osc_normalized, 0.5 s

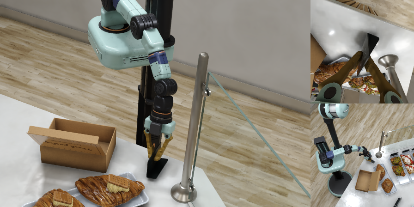R 66 444 56, 19 27 -94, -71 70 5, 1. Camera 547 1496 1135, -32 -73 -60, -93 36 7

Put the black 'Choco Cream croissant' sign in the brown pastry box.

[0.252, -0.304, 0.414, -0.213, -0.063, -0.376, 1.00]
